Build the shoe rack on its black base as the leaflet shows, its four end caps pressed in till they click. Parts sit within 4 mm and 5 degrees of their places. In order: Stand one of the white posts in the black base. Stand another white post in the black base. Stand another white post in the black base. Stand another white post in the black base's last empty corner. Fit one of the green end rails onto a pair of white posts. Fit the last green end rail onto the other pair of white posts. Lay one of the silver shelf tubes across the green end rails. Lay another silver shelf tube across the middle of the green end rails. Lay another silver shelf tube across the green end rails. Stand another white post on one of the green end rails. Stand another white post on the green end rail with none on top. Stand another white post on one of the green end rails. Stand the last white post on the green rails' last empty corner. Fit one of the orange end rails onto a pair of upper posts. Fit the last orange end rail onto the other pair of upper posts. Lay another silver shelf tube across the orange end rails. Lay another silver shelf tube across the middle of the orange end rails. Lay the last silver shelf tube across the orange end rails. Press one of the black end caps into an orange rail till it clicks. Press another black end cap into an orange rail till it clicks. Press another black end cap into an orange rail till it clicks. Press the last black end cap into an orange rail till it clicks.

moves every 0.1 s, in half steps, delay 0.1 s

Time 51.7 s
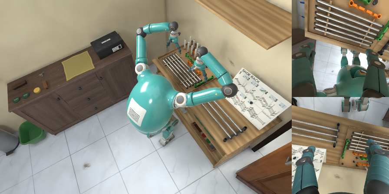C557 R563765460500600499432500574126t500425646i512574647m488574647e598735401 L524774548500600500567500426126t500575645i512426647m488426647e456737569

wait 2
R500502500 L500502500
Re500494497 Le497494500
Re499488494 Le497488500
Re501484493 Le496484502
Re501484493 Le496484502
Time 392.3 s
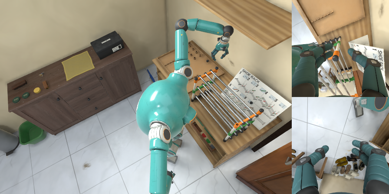C557 R490869287499600500567501574059t500461645i512537646m488537646e479746253 L604754491495600498599505509037t500528645i512473646m488473647e534688509

L511544569503460500500
L510554563501460498500
L510560557500462500500
L508566553500462500500
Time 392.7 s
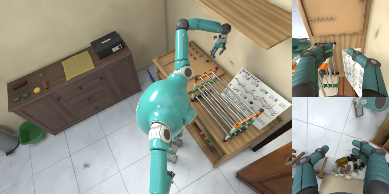C557 R490869287499600500567501574059t500461645i512537646m488537646e479746253 L607763506496600498593505537037t500528645i512473646m488473647e536688508

L509568549503462500500
L510568547503462500500
L510568545500462500500
L513570544500462500500
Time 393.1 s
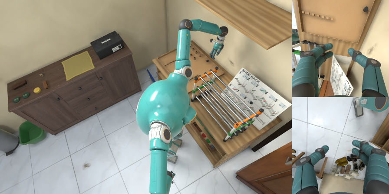C557 R490869287499600500567501574059t500461645i512537646m488537646e479746253 L608777517496600497578505562037t500528645i512473646m488473647e542691510

L513570544501460498500
L513568547501460498500
L512566549500462500500
L511564553502462501500
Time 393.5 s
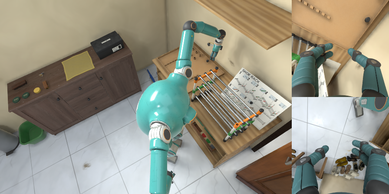C557 R490869287499600500567501574059t500461645i512537646m488537646e479746253 L611792526497600496557505582037t500528645i512473646m488473647e550696512

L508562556503462500500
L507560558501462498500
L503558559501462498500
L503558562500462500500
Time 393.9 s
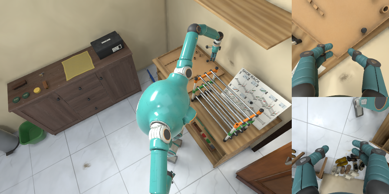C557 R490869287499600500567501574059t500461645i512537646m488537646e479746253 L613806538498600496532505595037t500528645i512473646m488473647e558705513

L501558561502462501500
L501558561503462500500
L500556562501462498500
L499552561501466498500
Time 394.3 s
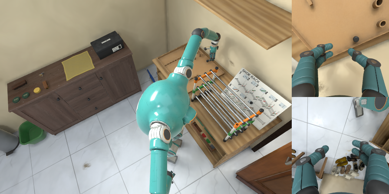C557 R490869287499600500567501574059t500461645i512537646m488537646e479746253 L613818551499600496503504600037t500528645i512473646m488473647e566717514

L497550560500472500500
L498542550502480501500
L499534538503486500500
L499518523
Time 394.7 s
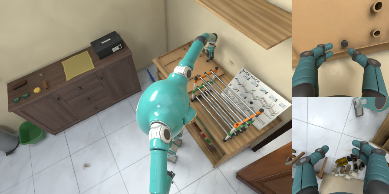C557 R490869287499600500567501574059t500461645i512537646m488537646e479746253 L612829564499600495482505598037t500528645i512473646m488473647e572735514

hold
L502498501500500500500
hold
hold
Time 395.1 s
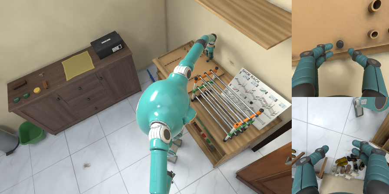C557 R490869287499600500567501574059t500461645i512537646m488537646e479746253 L612831567500600496479504598037t500528645i512473646m488473647e573740514

L500500500
hold
hold
L498516499
L498534499t500497500i500503500m500503500
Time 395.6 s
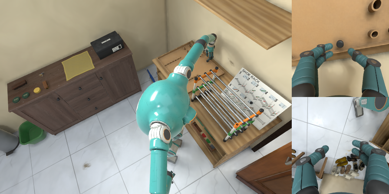C557 R490869287499600500567501574059t500461645i512537646m488537646e479746253 L612831566500600496479504598037t500528645i512473646m488473647e573740514

L498542499498498499500t500495499i500504499m500505499
L498536499t500498500i500503500m500503500
L498530499t500493499i500505499m500506499
L498524499t500485496i500511497m500512497
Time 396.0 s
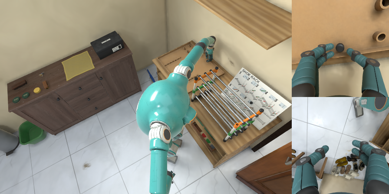C557 R490869287499600500567501574059t500461645i512537646m488537646e479746253 L612838566500600495478505598031t500524645i512476646m488477646e573748513

L500514500t500497500i500502500m500503500
Lt500505501i500497501m500496501
L500502500t500509502i500494502m500493501
Lt500500502i500502501m500498501
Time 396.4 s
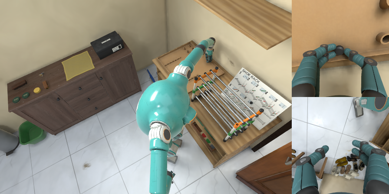C557 R490869287499600500567501574059t500461645i512537646m488537646e479746253 L612841566501600495478505598022t500519644i512480645m488481646e573752512

Lt500497501m500499501
hold
Lt500494500i500505500m500499500
Lt500494500i500505500
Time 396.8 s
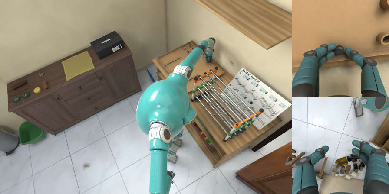C557 R490869287499600500567501574059t500461645i512537646m488537646e479746253 L612842566501600495478505598024t500520646i512481646m488477647e573753512

Lt500494500i500505500
Lt500496498i500503499m500505499
Lt500488494i500510496m500512497
Lt500480489i500517492m500518494
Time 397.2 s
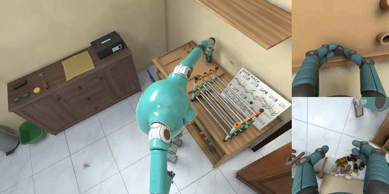C557 R490869287499600500567501574059t500461645i512537646m488537646e479746253 L612841566501600496478504598020t500517646i512483647m488477647e573752512

Lt500479489i500520491m500517494
Lt500484493i500517494m500513496
Li500516494
hold
hold
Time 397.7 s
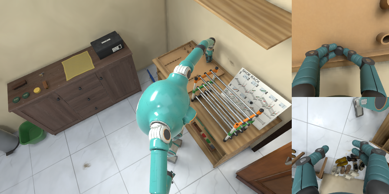C557 R490869287499600500567501574059t500461645i512537646m488537646e479746253 L612841566501600495478505598015t500515645i512484647m488482646e573753512

L500478500
L501454498
L503434487500502500500t500482492i500517493m500513495
L504430464500504500500t500484493m500512496
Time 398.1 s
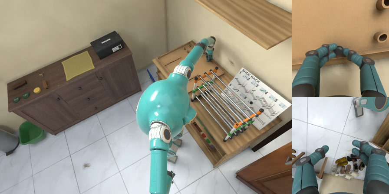C557 R490869287499600500567501574059t500461645i512537646m488537646e479746253 L612837566501600496478504598015t500515645i512484646m488482646e573746513

L507428441500508500500
L508432421500512500500
L510438410499518502500
L511442405499524502500
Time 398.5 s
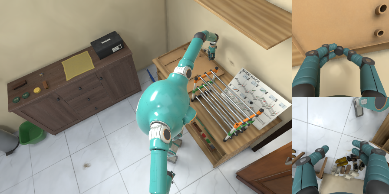C557 R490869287499600500567501574059t500461645i512537646m488537646e479746253 L614822555501600496484504599015t500515645i512484646m488482646e568721514

L511446402499526502500
L511450402499526502500e462456499
L509452401499528502500
L511452402497528500500
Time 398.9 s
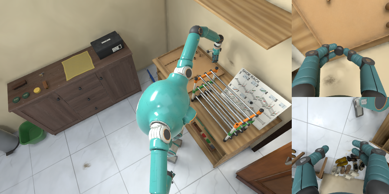C557 R490869287499600500567501574059t500461645i512537646m488537646e479746253 L616810534499600496502504600015t500515645i512484646m488482646e560708514

L510452404499528502500
L511450402499528502500
L509450401500528500500
L508450403498528499500
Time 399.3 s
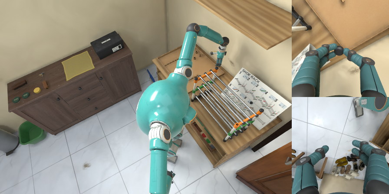C557 R490869287499600500567501574059t500461645i512537646m488537646e479746253 L618799513498600496523504597015t500515645i512484646m488482646e555702513

L508450403497528500500
L508450403499526502500
L508448403499526502500
L505446406499528502500
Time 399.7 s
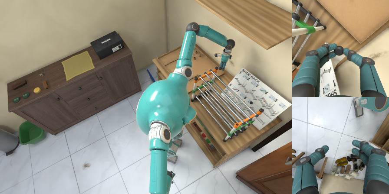C557 R490869287499600500567501574059t500461645i512537646m488537646e479746253 L620788492498600496542504591015t500515645i512484646m488482646e555701513

L504446404499528502500
L502446403500528500500
L501448405500528500500
L500450403499528502500
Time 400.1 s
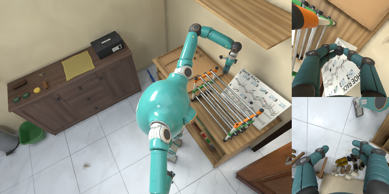C557 R490869287499600500567501574059t500461645i512537646m488537646e479746253 L621777472497600497560504580015t500515645i512484646m488482646e560704512

L496452401499528502500
L495454400497526500500t500483493i500518493m500513495
L492458400498526499500t500484493i500517493e575534463
L491460399500528500500e581530450
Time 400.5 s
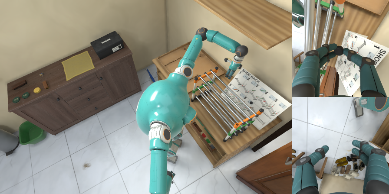C557 R490869287499600500567501574059t500461645i512537646m488537646e479746253 L621766451496600497575505566015t500515645i512484646m488482646e574712509

L488466396500528500500m500512496e584528437
L486474395499528502500t500483492m500513495e581524427
L486474395499528502500t500484493m500512496
L484480394499528502500e568506411
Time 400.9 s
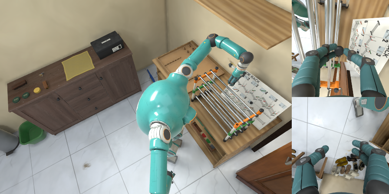C557 R490869287499600500567501574059t500461645i512537646m488537646e479746253 L618758428496600498587505549015t500515645i512484646m488482646e591718496

L483482392500526500500e557490410
L481486391500526500500e545476408
L481492391500528500500e539478403
L480492392497528500500e528472406
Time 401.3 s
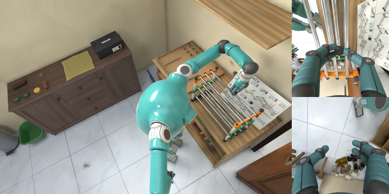C557 R490869287499600500567501574059t500461645i512537646m488537646e479746253 L614755405495600499595505530015t500515645i512484646m488482646e604717476

L480498392499528502500e525480401
L480498392498528499500t500483492i500517492m500513495
L480502392498526499500t500484493i500517493m500512496
L480504392498522499500
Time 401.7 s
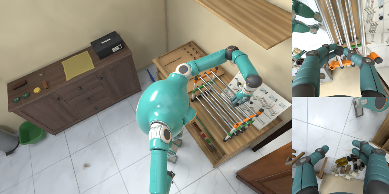C557 R490869287499600500567501574059t500461645i512537646m488537646e479746253 L610754382495600500599505510015t500515645i512484646m488482646e610713455

L482508399500516500500i500516493
L485508412500514500500t500483493i500517493
L490508434497510500500t500484493i500516493
L493506458497506500500
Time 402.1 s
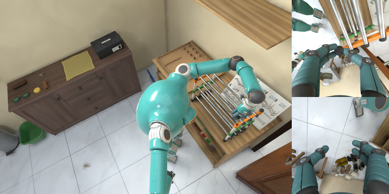C557 R490869287499600500567501574059t500461645i512537646m488537646e479746253 L606755361495600501600506496015t500515645i512484646m488482646e610713433

L495504481
hold
hold
hold
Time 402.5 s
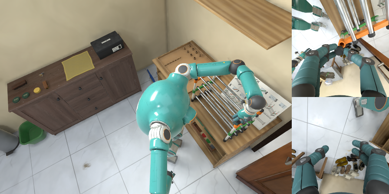C557 R490869287499600500567501574059t500461645i512537646m488537646e479746253 L605756355494600501600506493015t500515645i512484646m488482646e610714428

hold
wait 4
L506510502
L509522502
L509524502
